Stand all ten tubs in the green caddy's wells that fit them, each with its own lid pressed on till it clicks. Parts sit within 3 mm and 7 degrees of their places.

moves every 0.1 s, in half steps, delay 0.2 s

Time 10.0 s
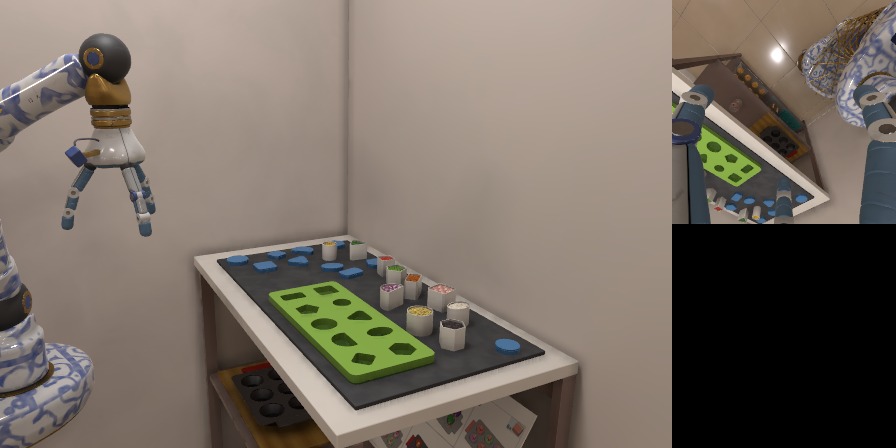C515 R412559478500600501430500571142t500418647i571541647m429541647e343538490

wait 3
Re494490500
Re489482500
Re487478501
R500502500e487478501
Re486474502
Re486470502
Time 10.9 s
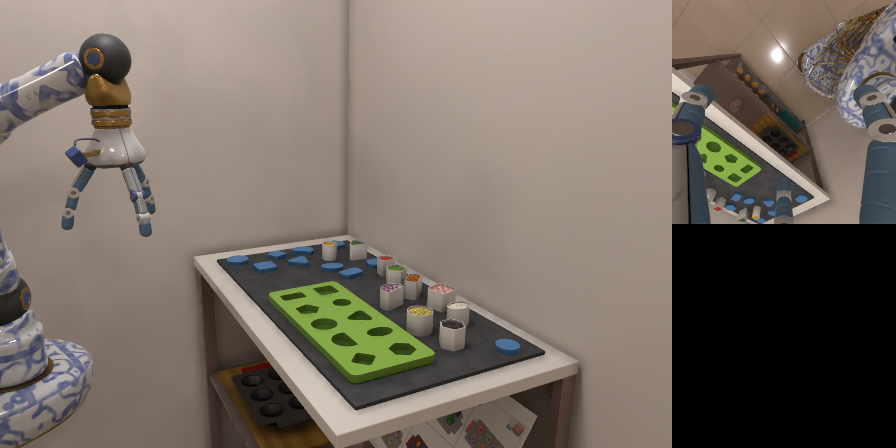C515 R412559479500600501430499571142t500418647i571541647m429541647e341534490

Re484464502
Re483462500
Re485460500
R502500499e485460500
Re487458499
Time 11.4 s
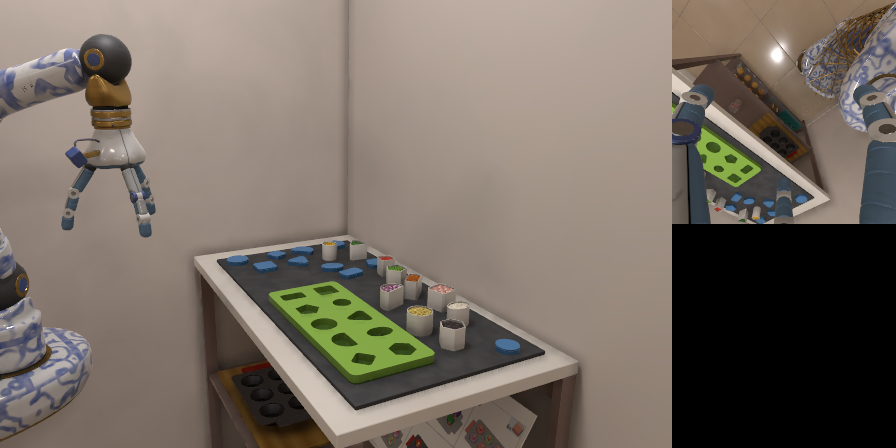C515 R412560479500600501430499571142t500418647i571541647m429541647e337525491

Re487458499
Re487458499
Re488458496
Re490458496
Re491458495
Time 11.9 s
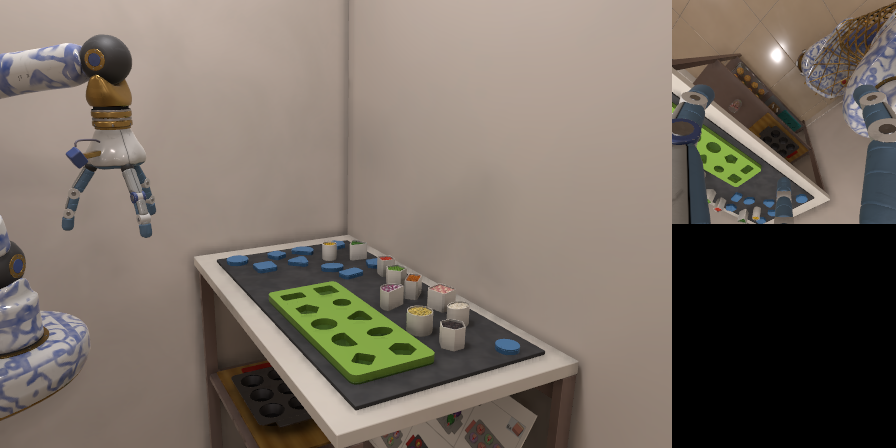C515 R412560479500600501430499571142t500418647i571541647m429541647e333514490

Re491458495
Re493458494
Re493460494
Re496460495
Re498460494
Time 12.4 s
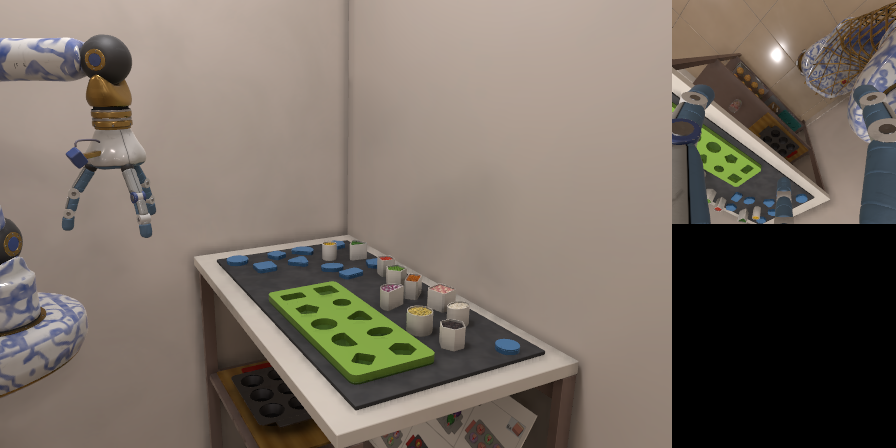C515 R412560479500600501430499571142t500418647i571541647m429541647e332503489

Re498460494
Re499460492
R500498500e499460492
Re501462493
Re500468496
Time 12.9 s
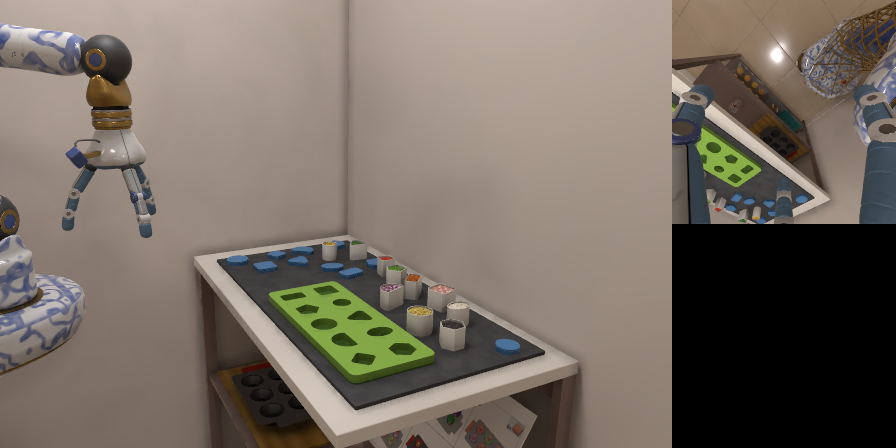C515 R412560479500600501430499571142t500418647i571541647m429541647e331492487

Re500474496
Re500480496
R500496500e500482496
Re501486497
hold
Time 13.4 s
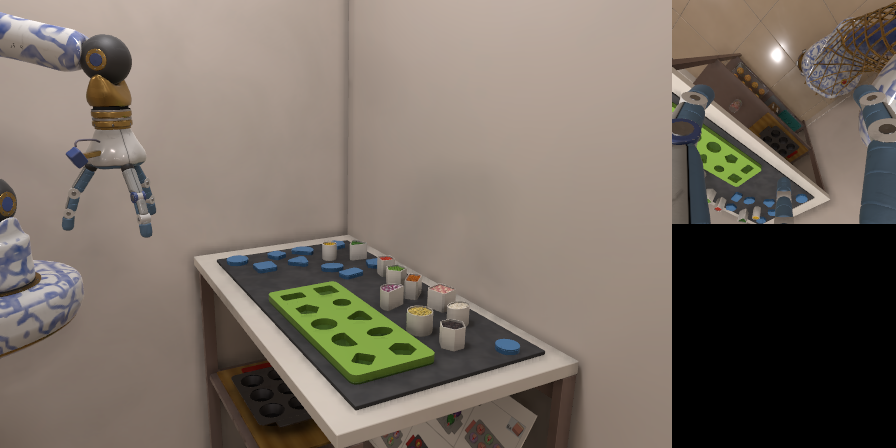C515 R412559479500600501430499571142t500418647i571541647m429541647e332485485

hold
hold
hold
B501499499
B505495496
B513488490
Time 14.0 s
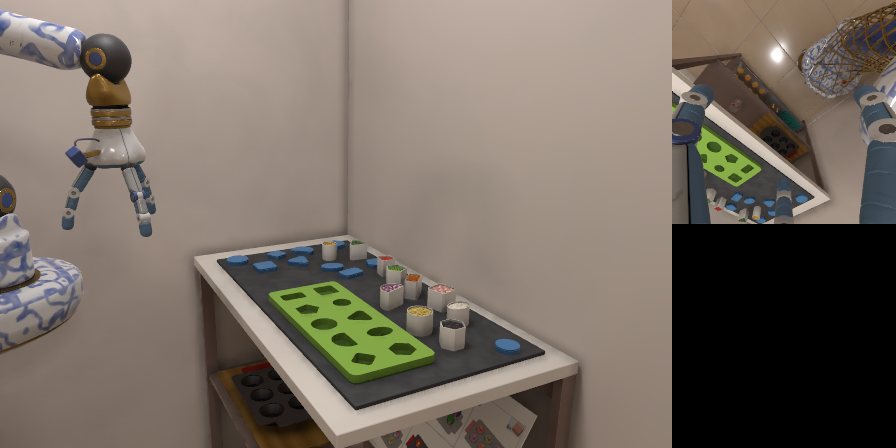C515 R412559478500600501430500571142t500418647i571541647m429541647e332484485

B521481484
B529474478
R502500499 B535468473
B540462469
B544458466
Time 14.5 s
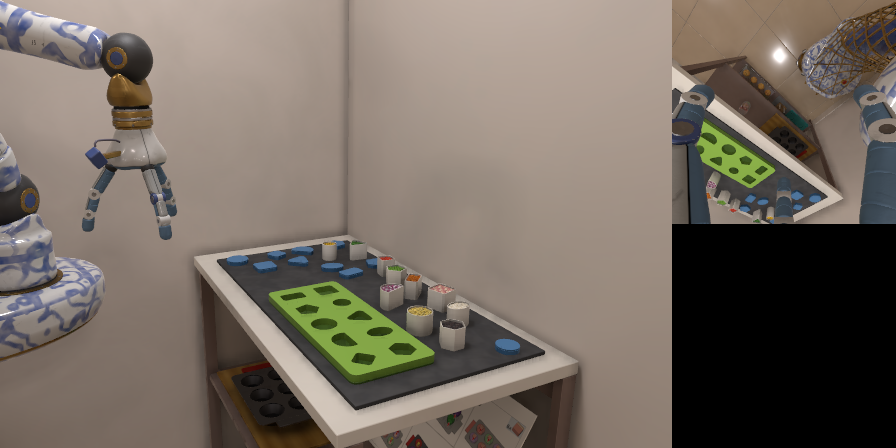C515 R429559472500600501435500576142t500418647i571541647m429541647e347484485

B546455463
B547454462
B547455463
B546457465
B542460467
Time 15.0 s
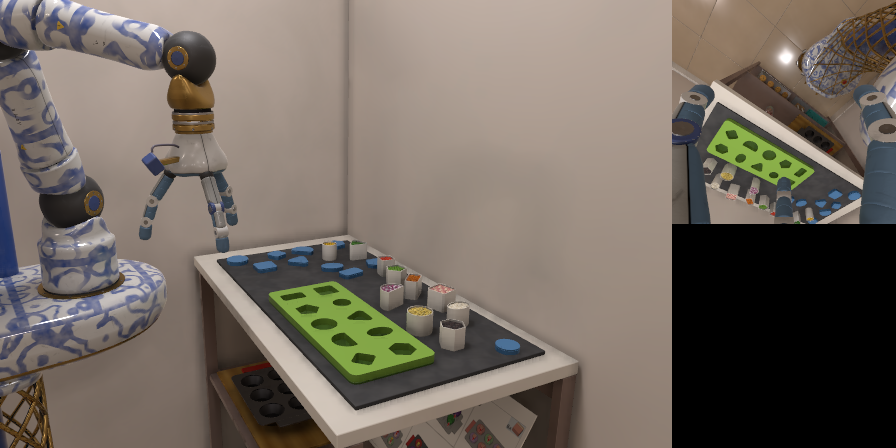C515 R454559458500600501445500584142t500418647i571541647m429541647e376484480

B537465471
B531471476
B525477481
B517484487
B509492493
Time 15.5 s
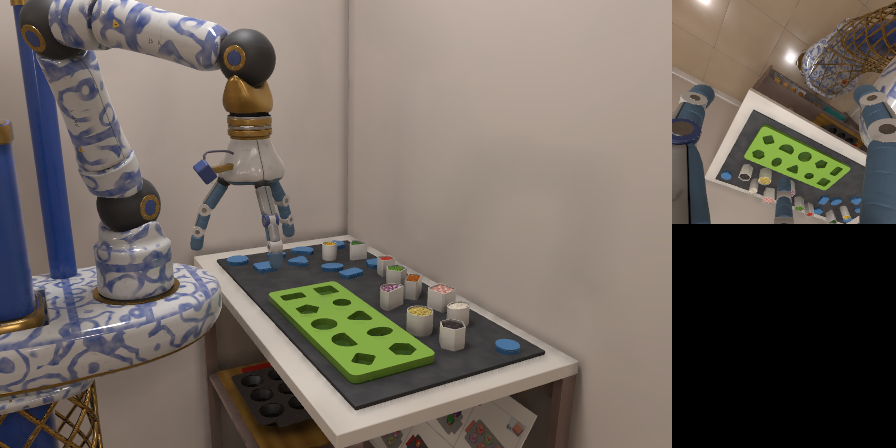C515 R473559445500600501454499589142t500418647i571541647m429541647e398484475

hold
hold
hold
hold
hold
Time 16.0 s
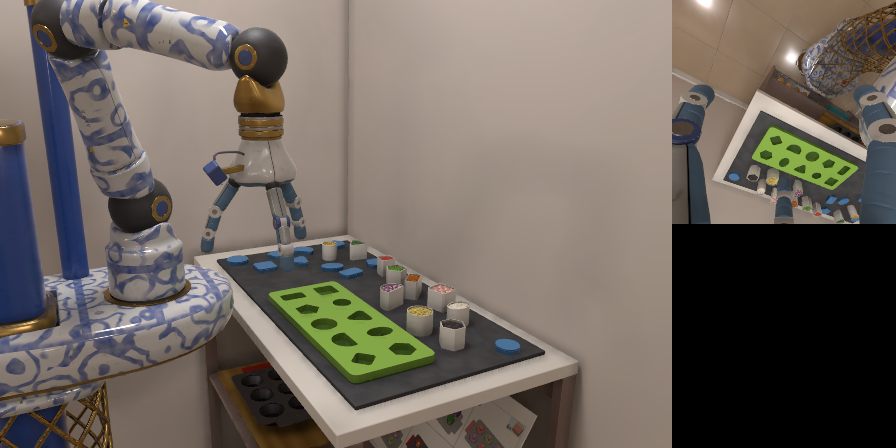C515 R475559443500600501455500589142t500418647i571541647m429541647e401484474

R507500506500502500500t500501500i499500500m501500500
R517500515500506500500t500507500i494497500m506497500
R533500528500512500500t500512500i490494500m510494500
R549498541500518500500t500511500i491494500m509494500
R564498552500522500500t500508499i491495499m509495499
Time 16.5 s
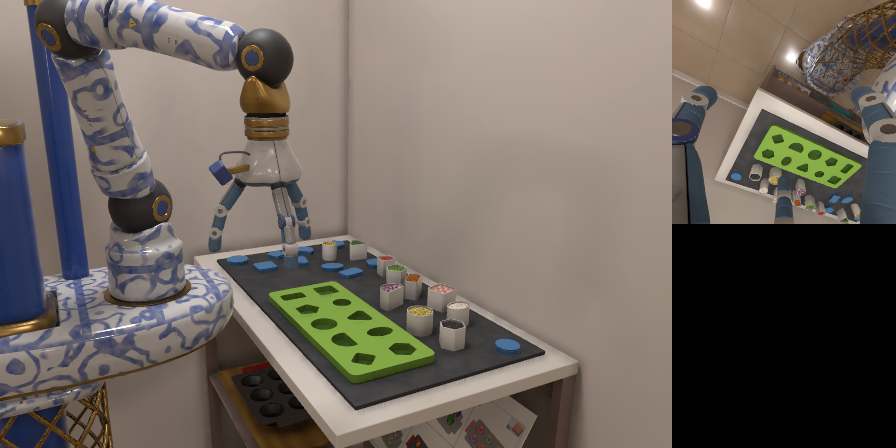C515 R479559446500600501459499591133t500426647i564537647m436537647e404484475

R575500562499526498500t500506500i491495500m509495500
R581500566499528498500t500505500i490495500m510495500
R582498568499528498500t500506500i490494500m510494500
R584498567502528499500t500507500i490494500m510494500
R584500567501530497500t500508500i490494500m510494500e570514497
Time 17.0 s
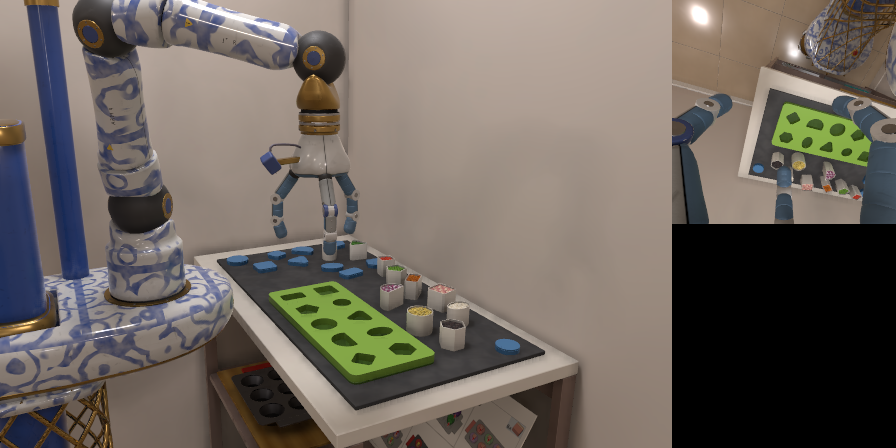C515 R498559462500600500482500598102t500437647i550529647m450529647e419484475

R581500566499530498500t500508500i490494500m510494500e572516503
R582500568499530498500t500508500i490494500m510494500e575520504
R582506568501528497500t500508500i491495500m509495500e580526504
R584516567501528497500t500508500i495497500m505497500
R582530568499528498500t500511500i496498500m504498500
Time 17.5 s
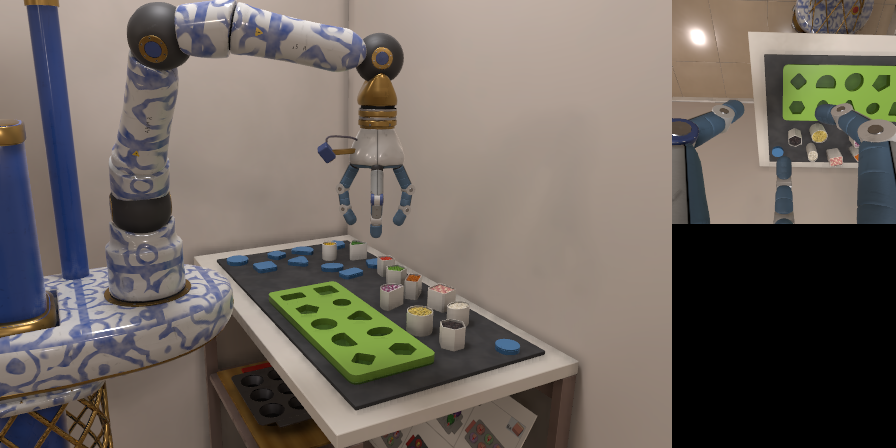C515 R522560482499600500511500599069t500451647i534520647m466520647e439490475

R582544568499530498500t500508500i499499500m501499500
R584560567501530497500t500506499i490494497m510494497
R583574566501528497500t500502500i499500500m501500500
R580580563499528498500t500503499i498499499m502499499
R574582559498526496500t500503500i504502501m496502501e578574522
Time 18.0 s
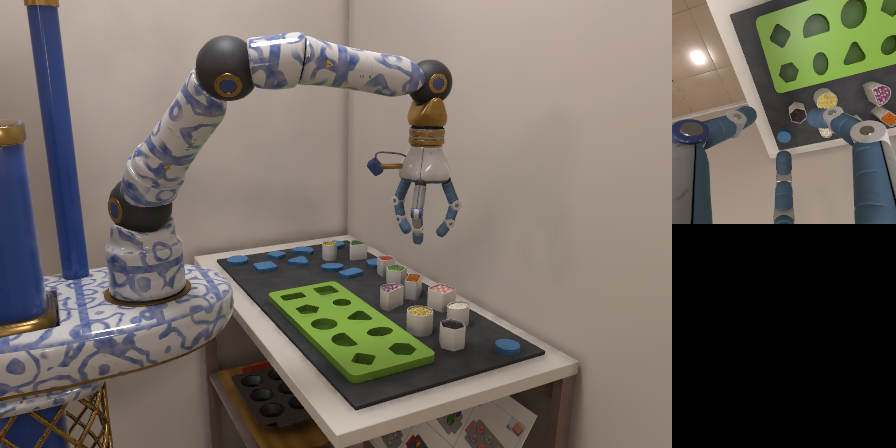C515 R544575500499600500537500593053t500461646i528516646m472516646e463503479

R558582548500520496500e564572513
R544582534501516497500
R527578519
R515576509501504497500e520544485
R504566500e511534478
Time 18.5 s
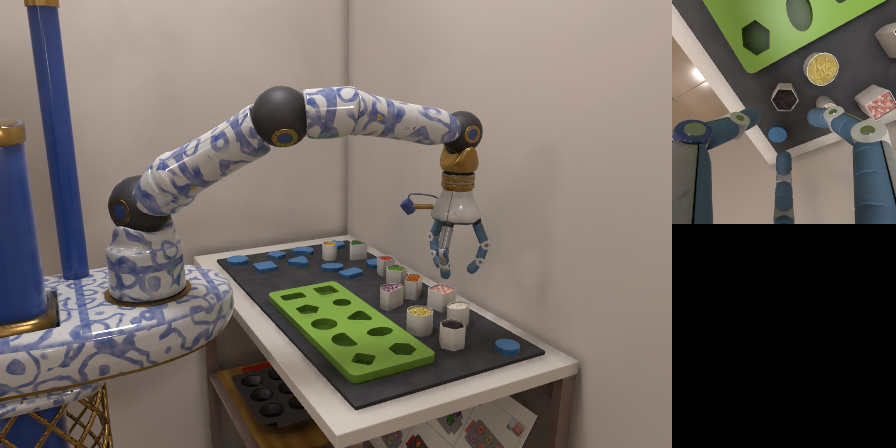C515 R556597510499600500550501586056t500464646i531518647m469518647e479521485

R501552497e507524484
R499534498499500498500
R499522498
hold
R500502500
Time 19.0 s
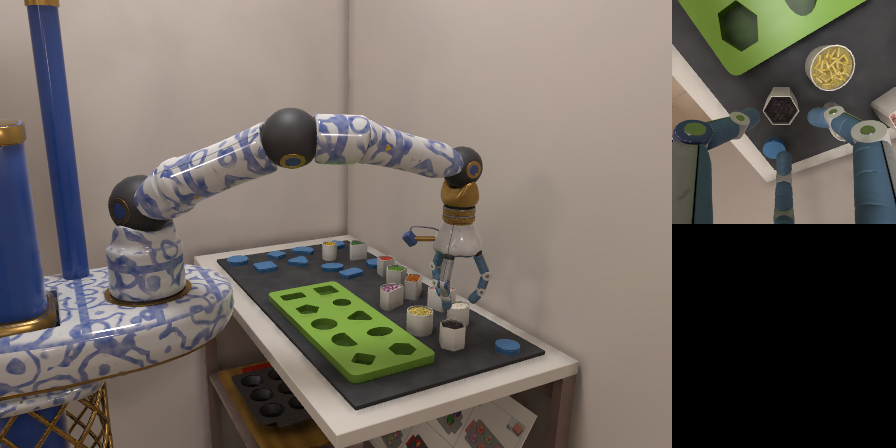C515 R556607510500600500551500586056t500464646i531518647m469518647e482527482

hold
hold
R499514498
R499528498
R499538498
R499542498
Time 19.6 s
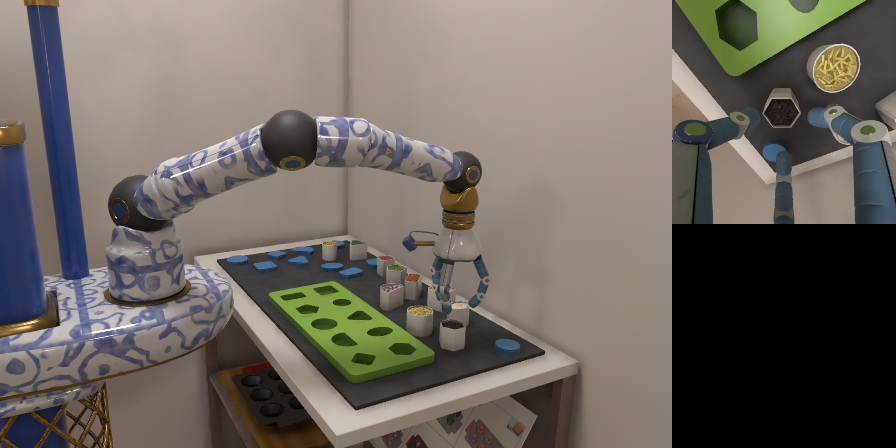C515 R556610509500600500551500586056t500464646i531518647m469518647e482528481

R499542498
R500538500
R500528500
R500520500
R500510500
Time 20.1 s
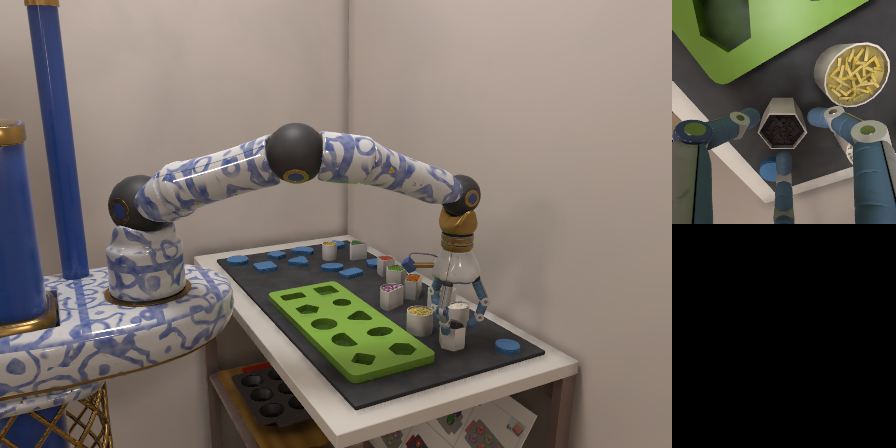C515 R556621509500600500551500586056t500464646i531518647m469518647e484533481

hold
hold
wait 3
R502498499
hold
hold
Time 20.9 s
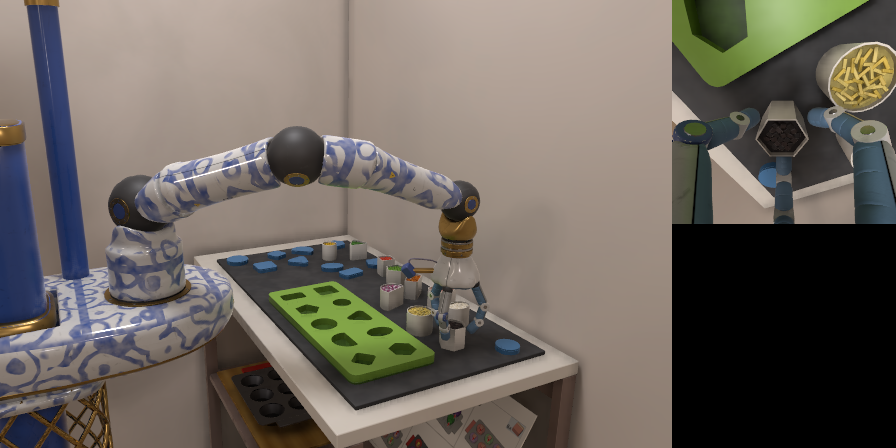C515 R556622509500600500551500586056t500464646i531518647m469518647e484534481

hold
R500504500t500504500i496498500m504498500
R500506500
Rt500504500i496498500m504498500
Rt500504500i496498500m504498500
Rt500504500i496498500m504498500
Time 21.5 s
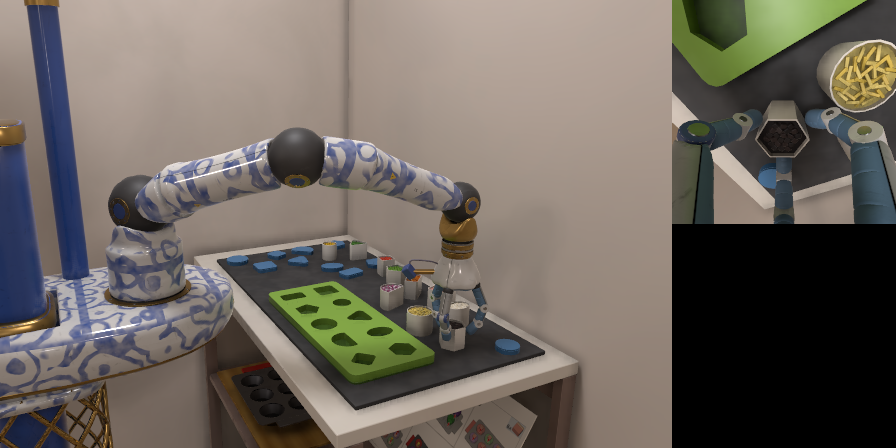C515 R556622509500600500551500586047t500468646i527516646m473516647e484534481

R499498498t500499500i496498500m504498500
R495490498500502500500i500499500m501499500
R487476495500506500500t500505499i494496498m506496498
R471452486500518500500t500511497i488493495m512493495
R453436476500530500500t500515495i483491492m517491492
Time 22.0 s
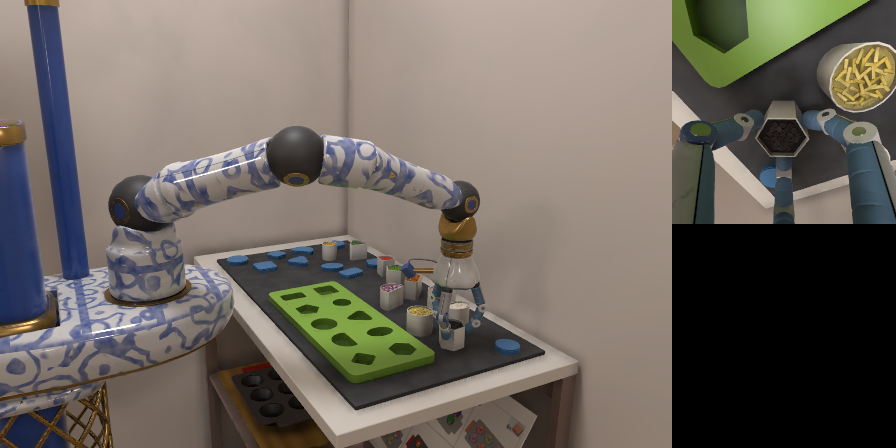C515 R555620509500600500553500585043t500469646i525514647m476514647e483532480

R432436465500542500500e440416468
R417446460500550500500e428412471
R418466462501550502500m515491493e432426476
R430484466501544502500
R451494475501532502500
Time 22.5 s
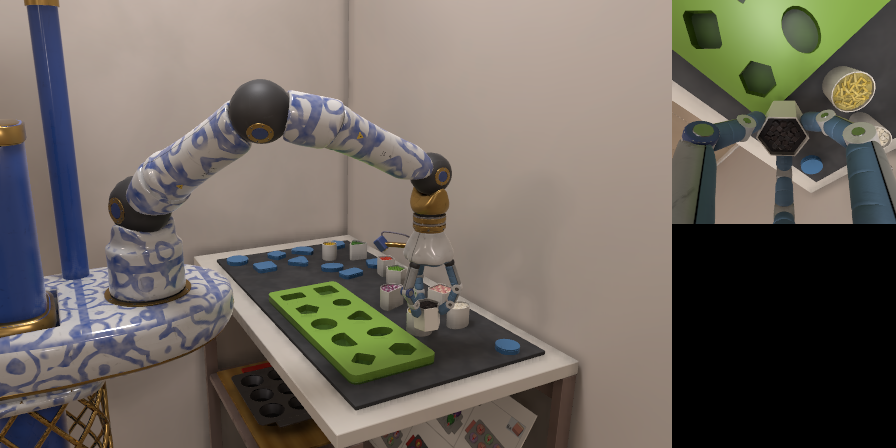C515 R538606500501600499580499560040t500471646i523514646m477514646e467512472

R468498485501520502500
R486500493
R497500497
hold
hold
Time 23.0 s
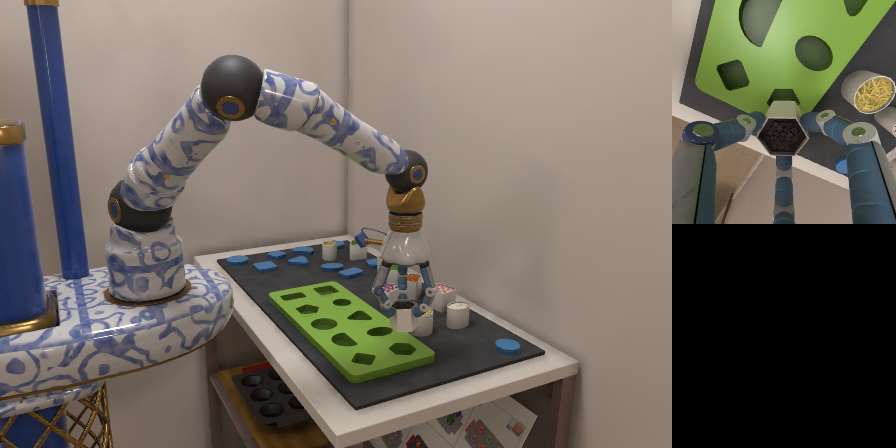C515 R530606496501600500589500546040t500471646i523514646m477514646e462507471

R502512499500502506500
R504524498497502510500
R504536500497502510500e526534496
R501538502e523538486
R500534500499500503500
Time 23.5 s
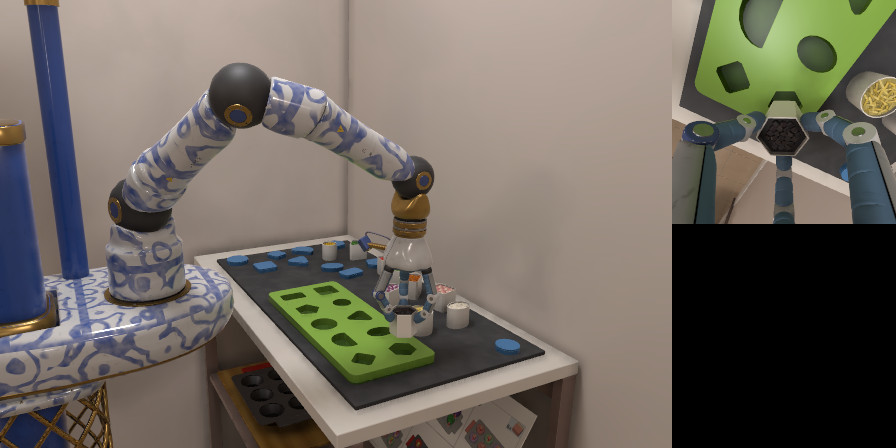C515 R531610496495600499589505545040t500471646i523514646m477514646e466511470

R500526500
R500518500500500500500
R500514500
R500514500
R501516502
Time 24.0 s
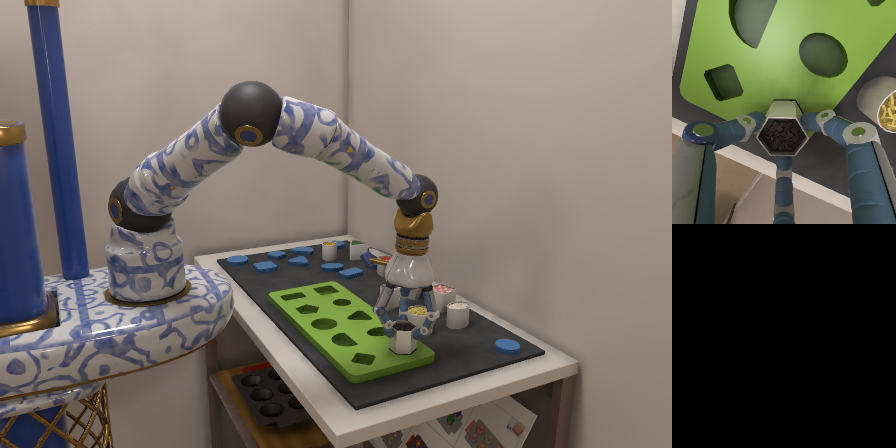C515 R531617496494600498589506545040t500471646i523514646m477514646e468516469

R500514500
R500512500
R500508500
hold
hold
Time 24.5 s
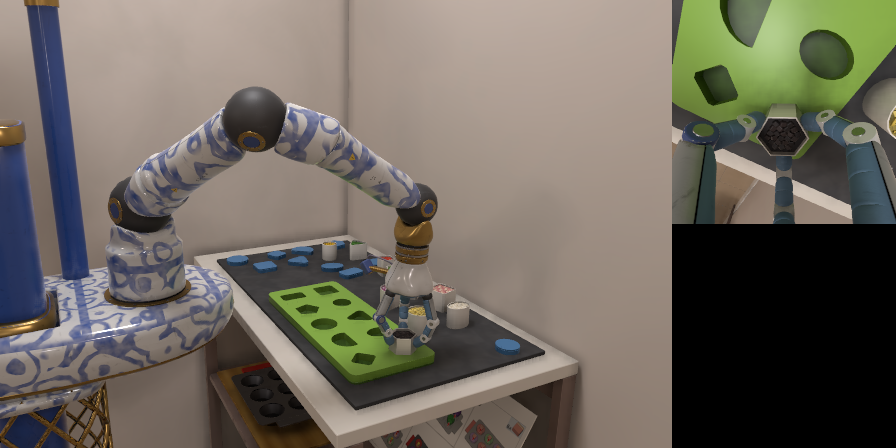C515 R531621496494600498589506545039t500471646i523514646m477514646e470518469

R500500500t500507498i492495497m508496497
Rt500499500i499500500m501500500
R500498500i501500500m499500500
R500496500t500499500i501501500m499500500
R500486500t500498500i501501500m499501500
R500472500t500498500i502501500m498501500
R506462509500506500500t500498500
R516460519500514500500i502501500m498501500
R535472538501526497500i502501500m498501500
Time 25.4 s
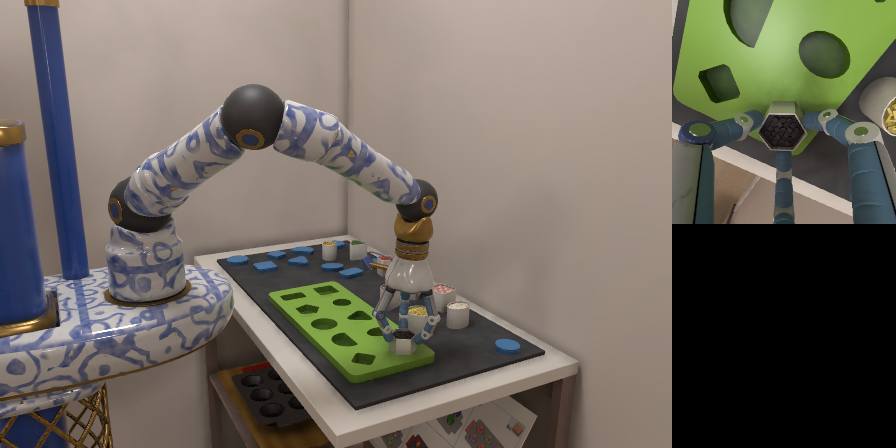C515 R531616497494600499590506544047t500467646i526516646m473515646e468516469

R551488557501538497500i502501500m498501500e536520535
R567498574500550496500e551538546
R578502585500558496500e557550555
R581500588500562494500e559556566
R580500586498560494500
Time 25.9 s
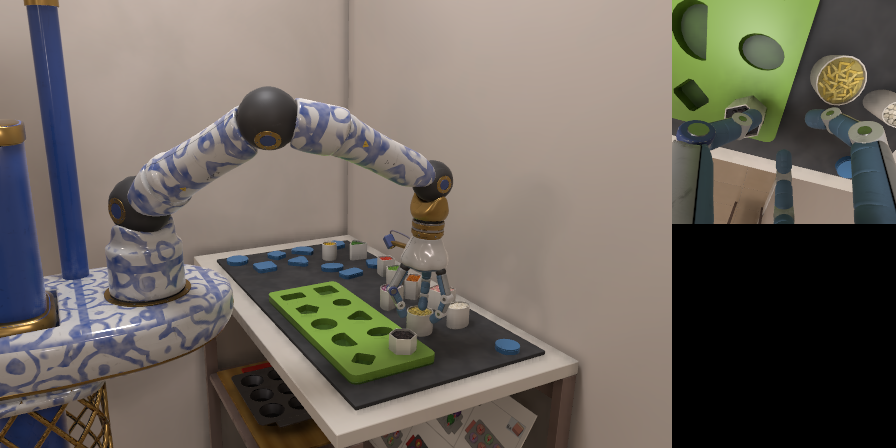C515 R544612510496600500599504513051t500466646i529517646m471516647e478522480

R573500578498554494500
R563500569500548494500e537554576
R544500549500534494500
R527502530498522496500
R514500514
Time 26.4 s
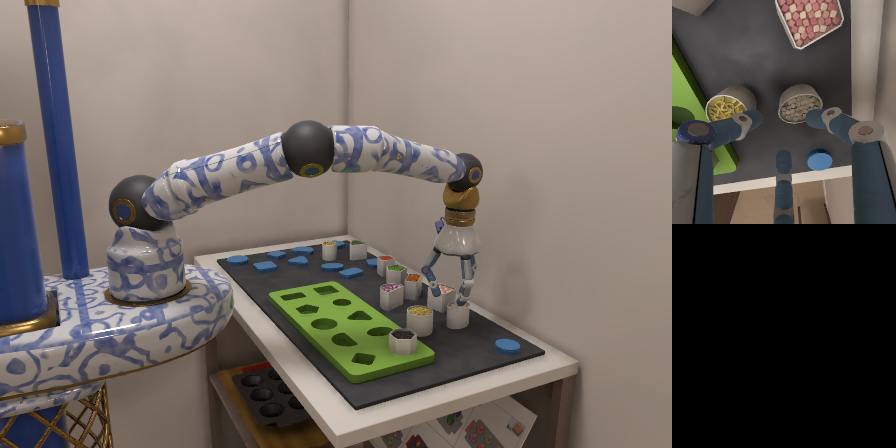C515 R563612532499600500593501463051t500466646i529517646m471517647e490537499

hold
hold
hold
R499510498502502499500
R500520496502504499500
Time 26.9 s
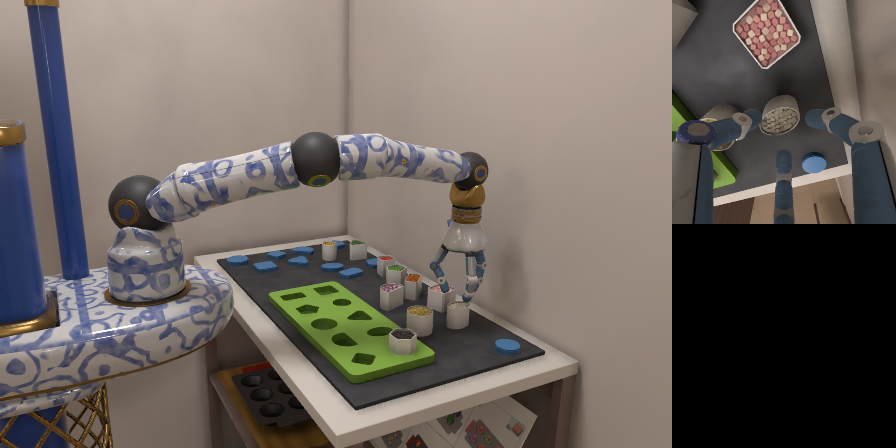C515 R565612533500600500591500459051t500466646i529517646m471517647e490538502

R500528496500504500500
R499530498500504500500
R499530498
R499528498
R500522500
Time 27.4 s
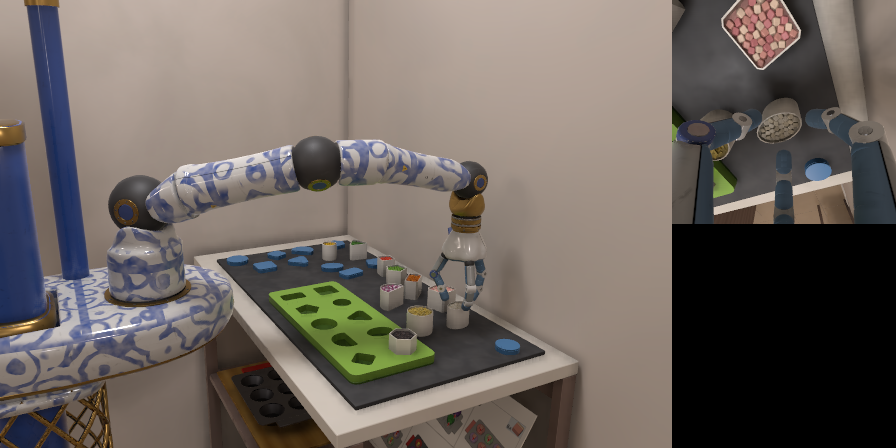C515 R565618533500600500590500456051t500466646i529517646m471517647e491541501

R500514500
R502508499
hold
R500500500
hold
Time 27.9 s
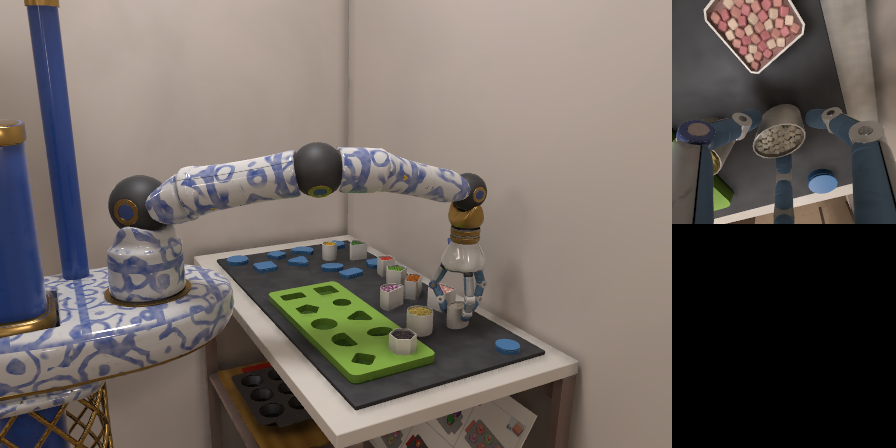C515 R565623533500600500590500456051t500466646i529517646m471517647e492543501

Rt500502500i498499500m502499500
R500502500t500504500i496498500m504498500
Rt500504500m504498500
R500502500t500504500i496498500m504498500
Rt500499500i496498500m504498500
Rt500499500i496498500m504498500
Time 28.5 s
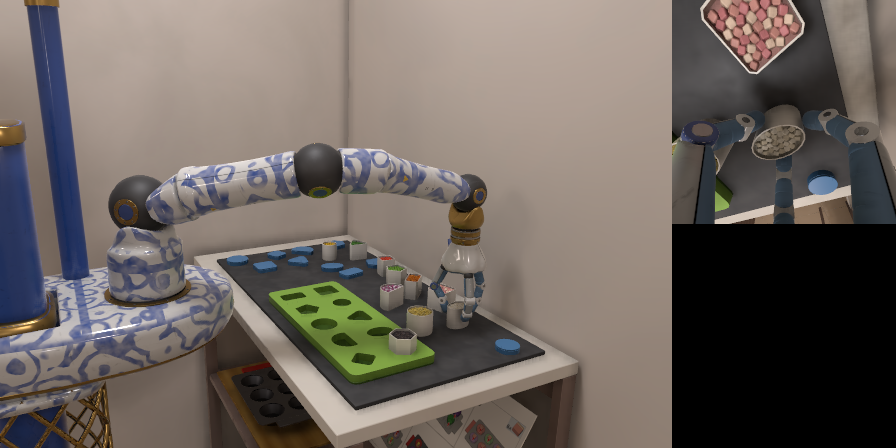C515 R565623533500600501590500456042t500471646i525515646m476514647e492543501

Ri501500500m501499500
Rt500504499i496498498m504498498
R498498501t500508498i492495497m508495497
R498484501t500509497i490494496m509495496
R495466498
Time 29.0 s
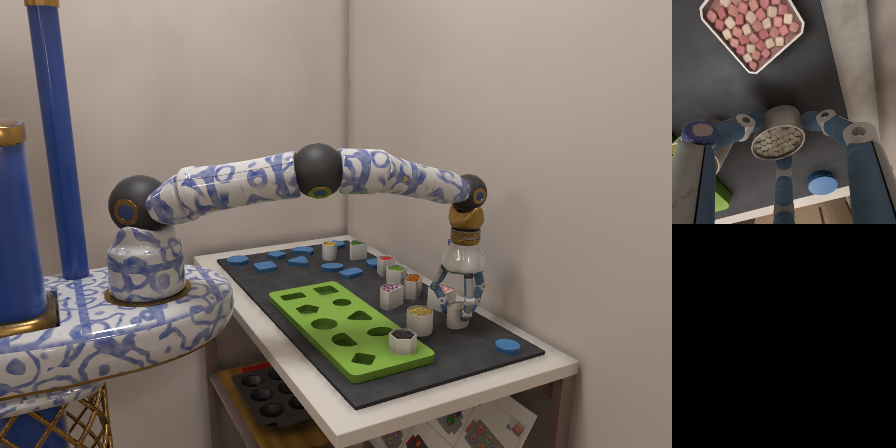C515 R565623533500600500590500456038t500471646i523513646m478513646e492543501

R479442491500502500500t500507498m509495496
R458426482500504500500
R430434470500506500500
R405458459500508500500
R388480453501508502500
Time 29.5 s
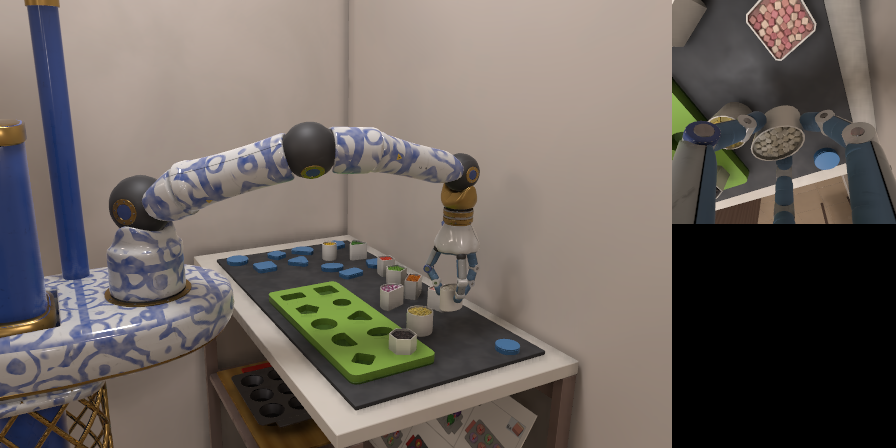C515 R554608528501600500588499453038t500471646i523513646m478513646e485528492

R383492451501508502500
R391498454501508502500
R402500460501508502500e434442466
R430500472502506504500e453458480
R456500483502504504500e472478490
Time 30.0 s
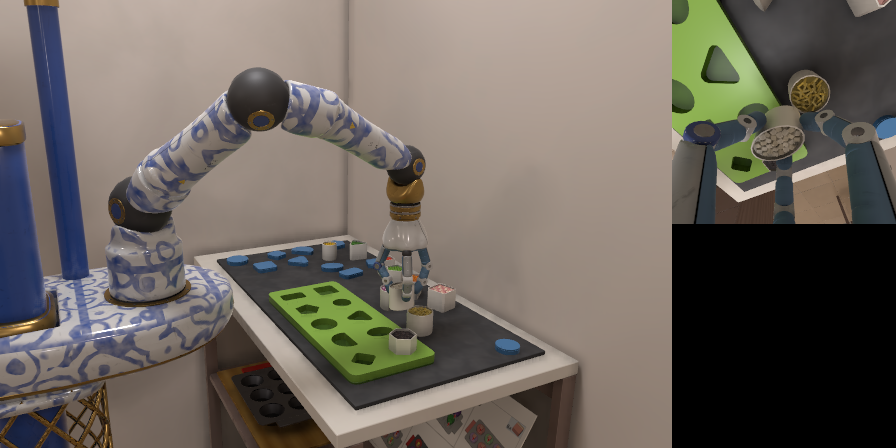C515 R526607516502600500585498447038t500471646i523513646m478513646e466508476

R479500491e489492494
R492500497499502503500e497500497
Ri491496497m508494497e503502501
hold
R500502500
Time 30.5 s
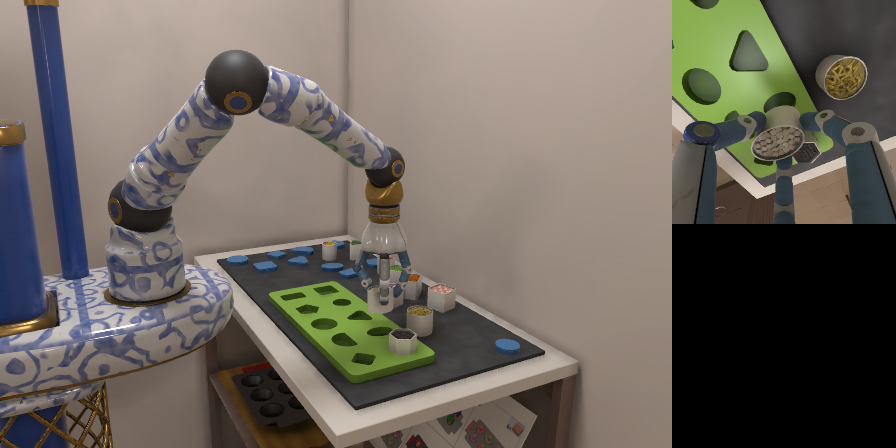C515 R523607515501600500584500445038t500471646i523513646m478513646e462505475

R500512500503498501500
R500524500
R500536500501500502500
R500542500501500502500
R500536500
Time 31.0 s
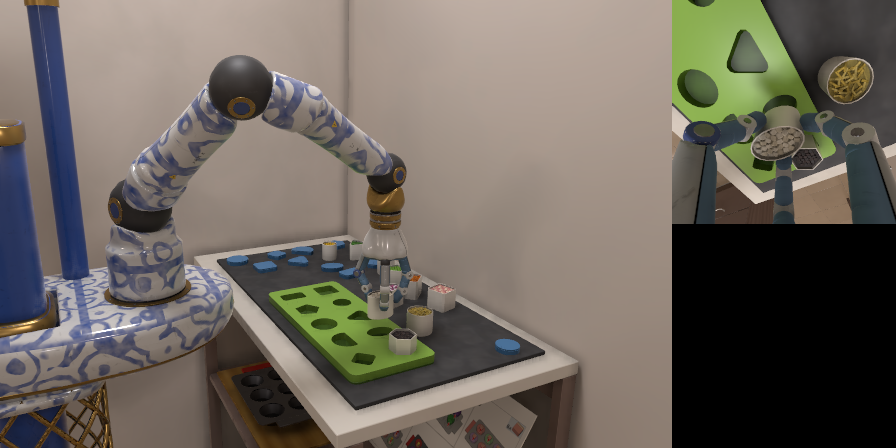C515 R522613515499600501584501446038t500471646i522514646m477513646e465508474

R500526500
R500518500
R500516500
R500514500
R500514500
